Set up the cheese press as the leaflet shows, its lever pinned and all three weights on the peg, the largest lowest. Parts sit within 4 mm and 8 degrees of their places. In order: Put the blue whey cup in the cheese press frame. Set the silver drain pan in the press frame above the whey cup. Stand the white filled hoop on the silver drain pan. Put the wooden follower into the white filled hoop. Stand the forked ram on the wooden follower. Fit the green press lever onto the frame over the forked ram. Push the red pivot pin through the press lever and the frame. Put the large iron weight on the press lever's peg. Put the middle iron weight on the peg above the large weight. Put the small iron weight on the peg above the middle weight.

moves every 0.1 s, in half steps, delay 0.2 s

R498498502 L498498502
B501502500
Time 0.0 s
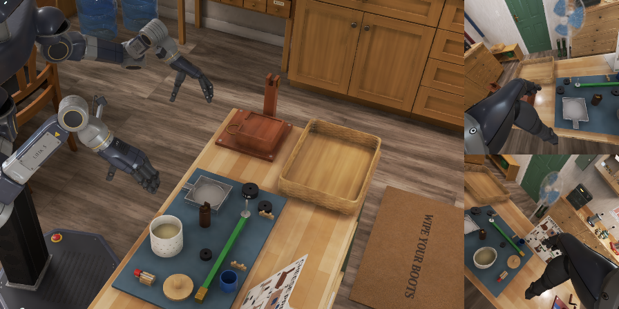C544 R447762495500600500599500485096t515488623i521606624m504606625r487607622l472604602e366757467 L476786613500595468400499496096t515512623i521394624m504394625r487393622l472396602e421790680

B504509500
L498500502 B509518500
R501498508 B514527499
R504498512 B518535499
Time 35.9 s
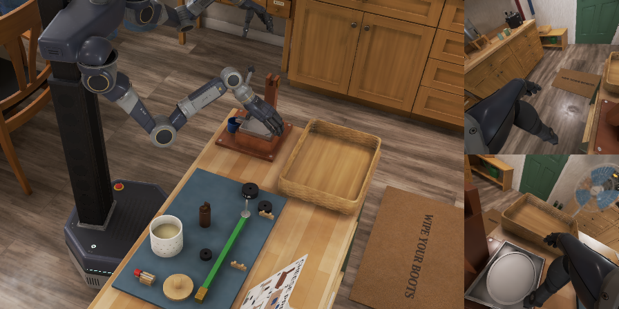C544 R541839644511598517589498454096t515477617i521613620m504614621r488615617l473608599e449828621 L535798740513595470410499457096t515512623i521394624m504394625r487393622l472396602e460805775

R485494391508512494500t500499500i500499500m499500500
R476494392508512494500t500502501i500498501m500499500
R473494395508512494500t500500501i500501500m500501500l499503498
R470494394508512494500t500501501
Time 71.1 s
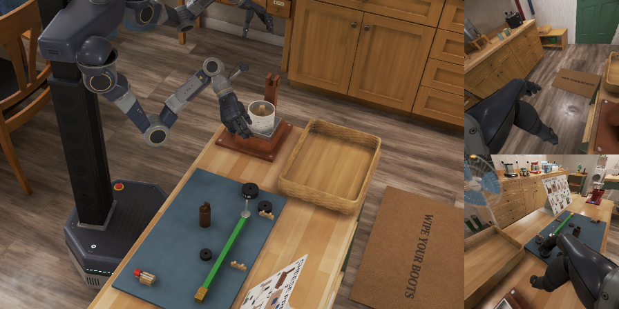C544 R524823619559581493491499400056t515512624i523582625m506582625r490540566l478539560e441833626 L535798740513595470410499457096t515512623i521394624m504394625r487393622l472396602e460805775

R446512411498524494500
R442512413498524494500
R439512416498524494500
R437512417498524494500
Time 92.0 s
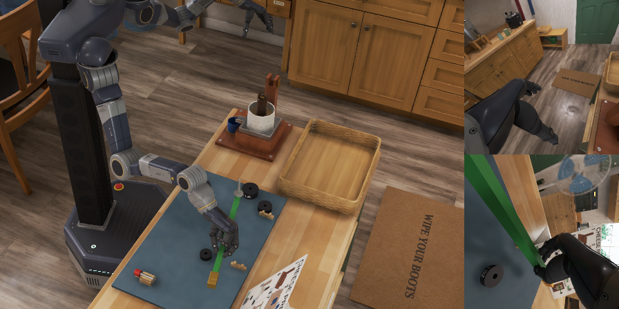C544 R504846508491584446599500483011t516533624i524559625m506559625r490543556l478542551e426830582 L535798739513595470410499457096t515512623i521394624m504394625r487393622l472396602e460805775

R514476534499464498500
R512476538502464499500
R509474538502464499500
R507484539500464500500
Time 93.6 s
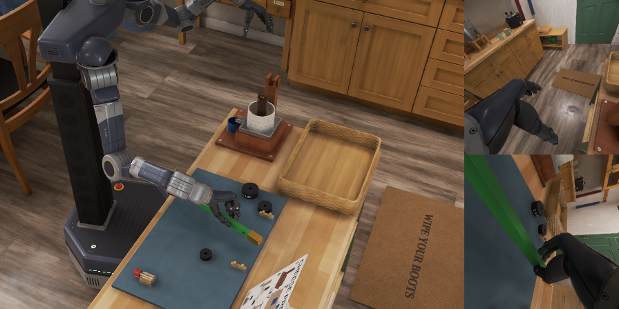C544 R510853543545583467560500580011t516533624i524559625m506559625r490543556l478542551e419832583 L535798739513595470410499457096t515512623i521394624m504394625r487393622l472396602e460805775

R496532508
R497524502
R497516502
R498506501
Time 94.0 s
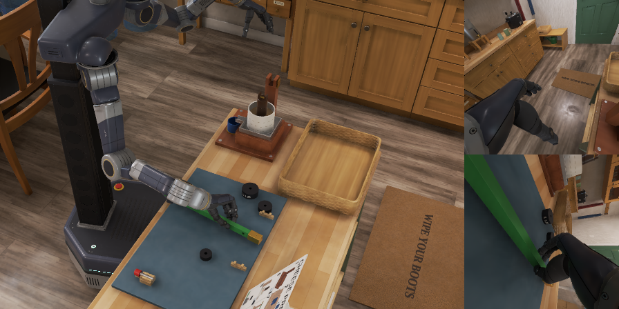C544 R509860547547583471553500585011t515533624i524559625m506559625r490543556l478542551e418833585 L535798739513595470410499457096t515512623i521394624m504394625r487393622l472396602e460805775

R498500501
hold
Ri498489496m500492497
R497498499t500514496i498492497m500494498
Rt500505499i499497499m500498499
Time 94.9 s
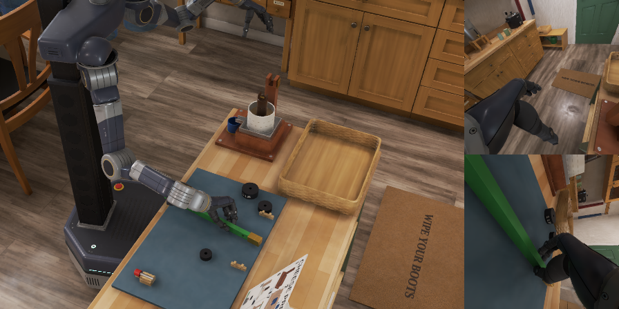C544 R509862547547583471553500585014t516532624i524560626m507561625r490543556l478542551e418834585 L535798739513595470410499457096t515512623i521394624m504394625r487393622l472396602e460805775

R498500501t500492500i500510500m500509500r500500503l501498503
Rm500508500r500499504l501497505
Rr500498507l501498506
Rr500499504
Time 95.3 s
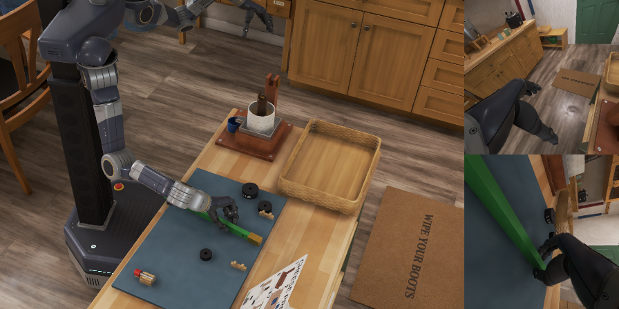C544 R509862547547583471553500585028t515525624i524568626m506568625r490542558l478541552e418834585 L535798739513595470410499457096t515512623i521394624m504394625r487393622l472396602e460805775

Rr500501503l500500504
Rr500500502l500500502
Rr500500502l500500502
hold
Rr500499501
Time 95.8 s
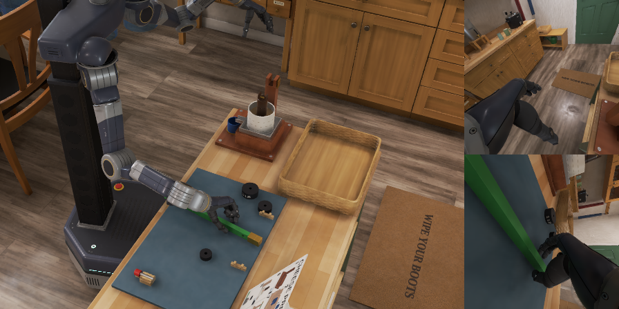C544 R509862547547583471553500585034t515523624i524571626m506571625r490541564l478539559e418834585 L535798739513595470410499457096t515512623i521394624m504394625r487393622l472396602e460805775

Rr500499501
Rl501500500
R498494501
R494470502501502502500
R491448504504508502500
R494456499505520504500
R500478493507530507500
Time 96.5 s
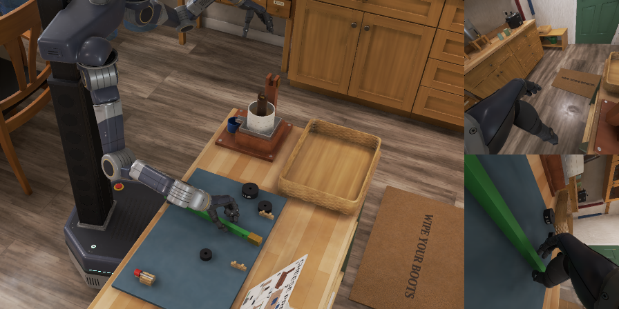C544 R509860547547584471553500585034t515522624i524571626m506571625r490540566l479539560e418834585 L535798739513595470410499457096t515512623i521394624m504394625r487393622l472396602e460805775

R504492492508534509500e502498499
R506496491508534509500
R503496491510534508500
R503496491510534508500
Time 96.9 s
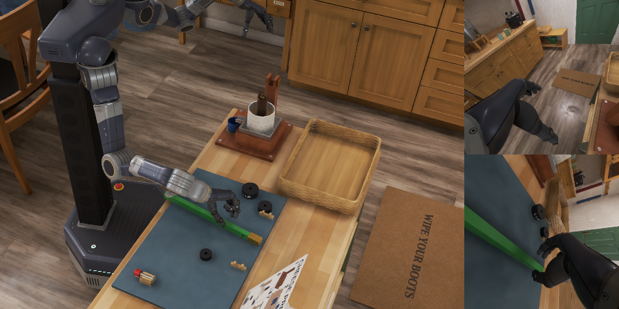C544 R509854546536587467569498572034t515522624i524571626m506571625r490540566l479539560e418834585 L535797739513595470410499457096t515512623i521394624m504394625r487393622l472396602e460805775

R503496491510534508500
R504494492509534506500
R502496496509536506500
R501496497511536505500
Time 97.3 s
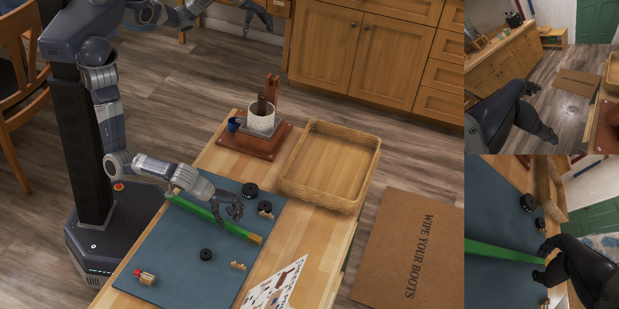C544 R509854544522592467585498552034t515522624i524571626m506571625r490540566l479539560e420833585 L535798739513595470410499457096t515512623i521394624m504394625r487393622l472396602e460805775

R499496498511534502500
R500496500511534502500
R498498501512534504500
R498498501514534503500
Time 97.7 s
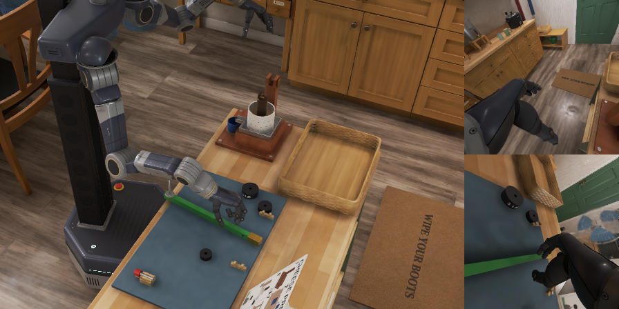C544 R509853543510595470596498527034t515522624i524571626m506571625r490540566l479539560e421834587 L535798739513595470410499457096t515512623i521394624m504394625r487393622l472396602e460805775

R500496500513534501500
R500496500510534500500
R499496503512534499500
R498498504513536498500
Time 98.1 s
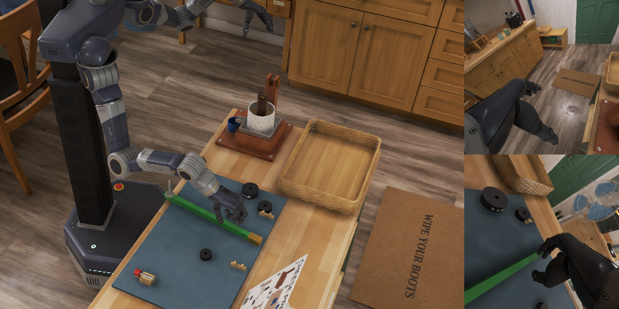C544 R509853543502598478600499501034t515522624i524571626m506571625r490540566l479539560e423834588 L535798739513595470410499457096t515512623i521394624m504394625r487393622l472396602e460805775

R498498504512536496500
R499496506509534496500
R501496504511534495500
R501496504512534496500
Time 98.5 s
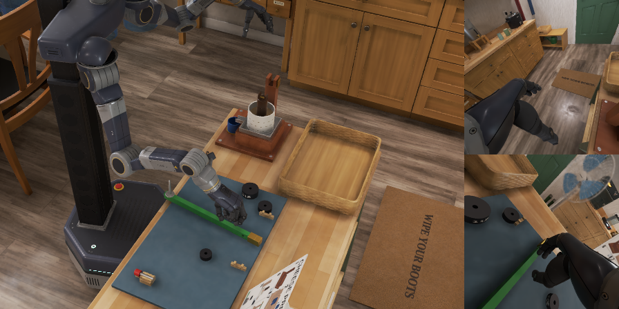C544 R509852544498599488597498474034t515522624i524571626m506571625r490540566l479539560e424834590 L535798739513595470410499457096t515512623i521394624m504394625r487393622l472396602e460805775

R499498506512534496500
R499498506511534495500
R499498506510534493500
R498496504509534492500
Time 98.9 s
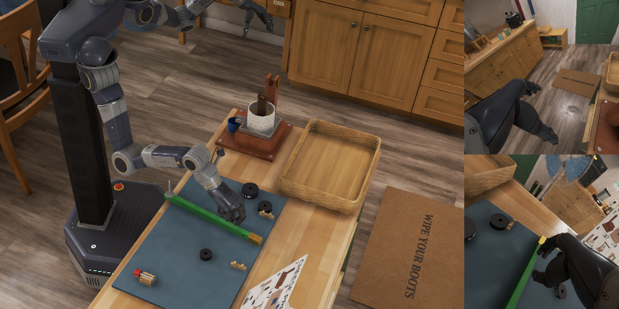C544 R510852546500600497586499450034t515522624i524571626m506571625r490540566l479539560e425835592 L535798739513595470410499457096t515512623i521394624m504394625r487393622l472396602e460805775

R499496506509534492500
R499498506509536492500
R499498506508536490500
R498498504508534490500
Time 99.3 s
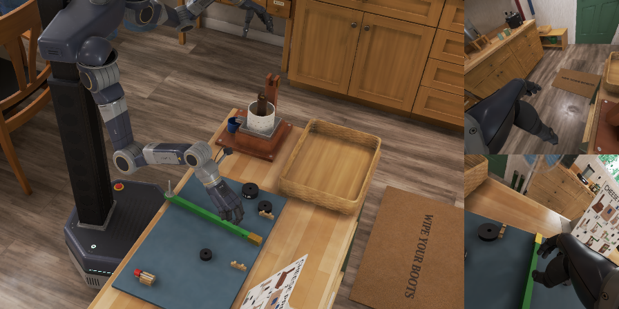C544 R510851547506600503570498429034t515522624i524571626m506571625r490540566l479539560e426836595 L535798739513595470410499457096t515512623i521394624m504394625r487393622l472396602e460805775

R498498504508534490500
R499498503506534491500
R498498504505534489500e501502504
R496498505505534489500
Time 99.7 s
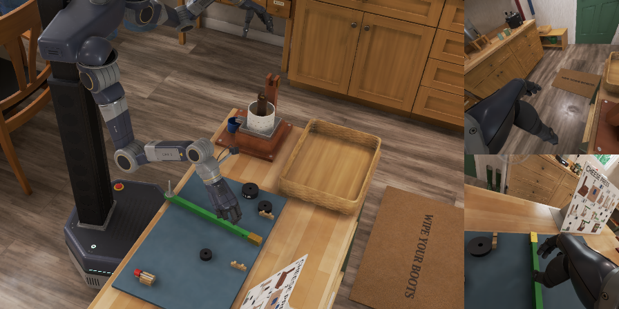C544 R510851548515599507548499413034t515522624i524571626m506571625r490540566l479539560e426837598 L535798740513595470410499457096t515512623i521394624m504394625r487393622l472396602e460805775

R494498502504534488500
R494498502503534486500
R494498502501534487500
R494498502502534489500
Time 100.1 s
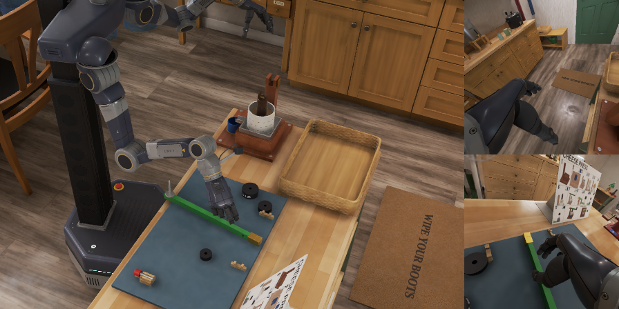C544 R510851549525597505524499403034t515522624i524571626m506571625r490540566l479539560e426837600 L535798739513595470410499457096t515512623i521394624m504394625r487393622l472396602e460805775

R494498502502536489500
R494498502501536487500
R491498504499534488500
R488500504499534488500
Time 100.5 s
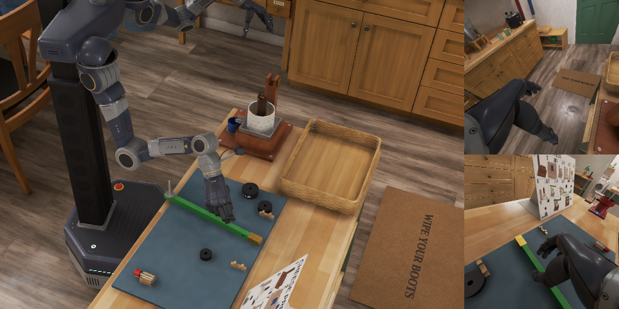C544 R510850549534594498497499400034t515522624i524571626m506571625r490540566l479539560e427838603 L535798740513595470410499457096t515512623i521394624m504394625r487393622l472396602e460805775

R487500502498534487500
R486498500496534488500
R484498501495534489500
R487500502495532489500
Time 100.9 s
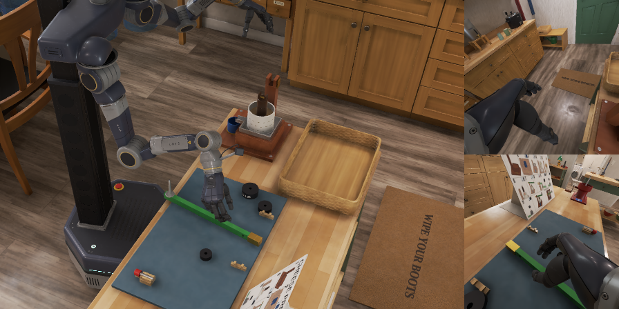C544 R508850549541590487471499404034t515522624i524571626m506571625r490540566l479539560e427838605 L535798740513595470410499457096t515512623i521394624m504394625r487393622l472396602e460805775

R493512500497524492500
R499520496499516496500
R501516494501508497500
hold
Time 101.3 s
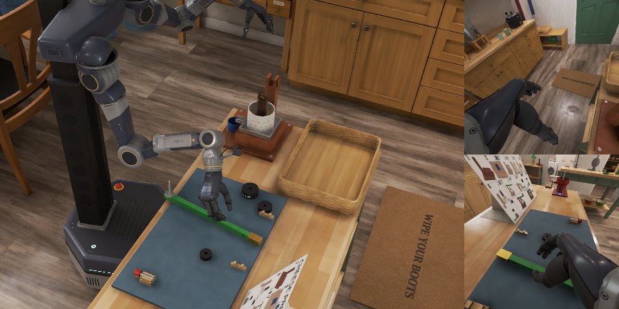C544 R506851549544586474450499413034t515522624i524571626m506571625r490540566l479539560e428838607 L535798740513595470410499457096t515512623i521394624m504394625r487393622l472396602e460805775

R498500501500500500500
hold
hold
hold
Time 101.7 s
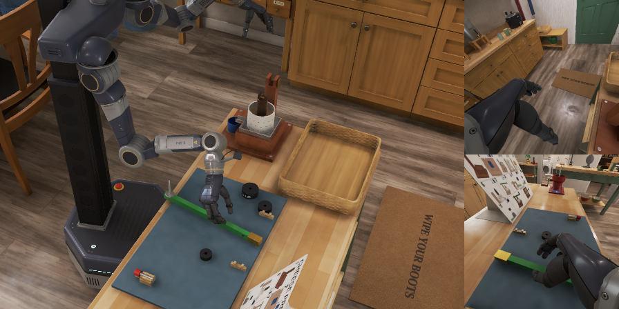C544 R506853548544586473447500415034t515522624i524571626m506571625r490540566l479539560e428838607 L535798740513595470410499457096t515512623i521394624m504394625r487393622l472396602e460805775

R504518495
R510538490
R513544491
R511536492
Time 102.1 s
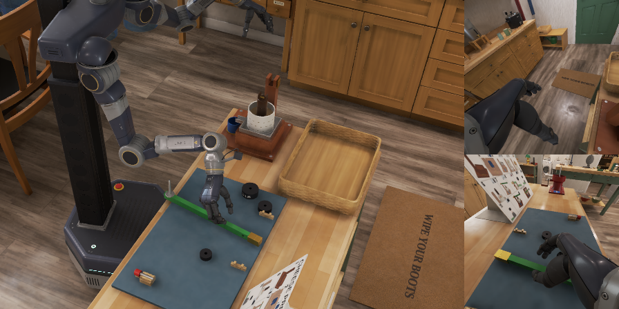C544 R507855548544586473447500415034t515522624i524571626m506571625r490540566l479539560e428838607 L535798740513595470410499457096t515512623i521394624m504394625r487393622l472396602e460805775

R505520497
R499504498
hold
hold
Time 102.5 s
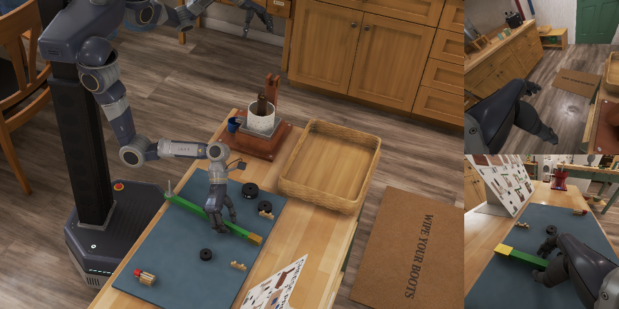C544 R509862547543586472447500415034t515522624i524571626m506571625r490540566l479539560e428838606 L535798739513595470410499457096t515512623i521394624m504394625r487393622l472396602e460805775

hold
Rt500504500i500495500m500496500
Rt500505500i500494500m500495500
Rt500505500i500494500m500495500
Rt500504500i500494500m500495500
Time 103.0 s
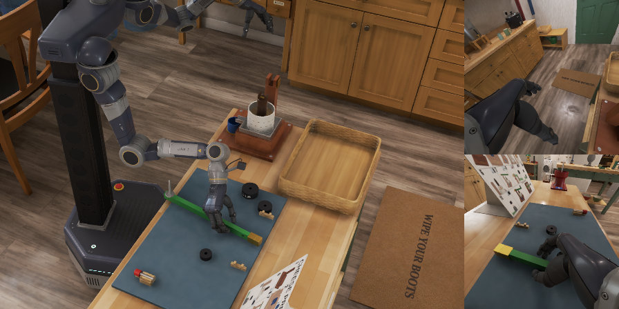C544 R509862547543586473447500415029t515524624i524569626m506569625r490540566l479539560e428838606 L535798740513595470410499457096t515512623i521394624m504394625r487393622l472396602e460805775

Rt500504500i500494500m500495500
Rt500504500i500494500m500495500
Rt500504500i500494500m500495500
Rt499504500i500499499m500495500
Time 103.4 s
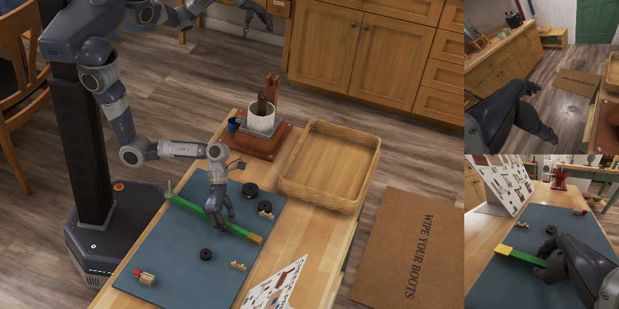C544 R509862547543586473447500415017t515530624i524562626m506562625r490540566l479539560e428838606 L535798740513595470410499457096t515512623i521394624m504394625r487393622l472396602e460805775

R500500500t500501500i500497499m500499500
Rt500508498i499494498m500497498r500500499l500500499
Rt501515495i498490497m499493496r500500497l500500497
Rt502520493i498488496m499490495
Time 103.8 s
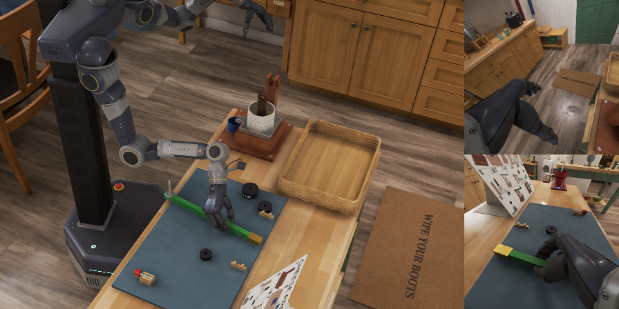C544 R509862546543586472447500415013t515532625i524560626m506560626r490540566l479539559e428838606 L535798739513595470410499457096t515512623i521394624m504394625r487393622l472396602e460805775

Rr500500497l501500497
Rt502519493i498488496r500500497
Rl501501498
R498496501i497488496r500501497l500501498
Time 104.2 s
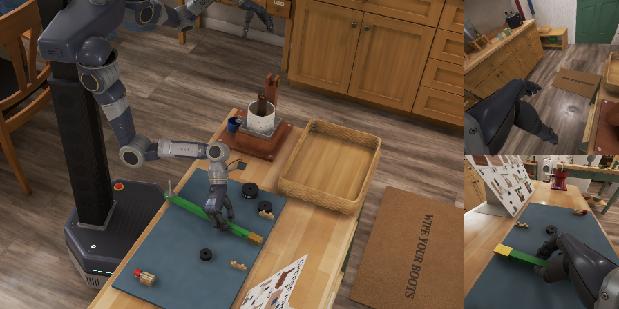C544 R509862546543586472447500415011t515533624i525559626m506559625r490540562l479539556e429838606 L535798739513595470410499457096t515512623i521394624m504394625r487393622l472396602e460805775

R498490501
R497468499r500501497l500500498
R499446498
R497438499t504520493r500501498l500501498
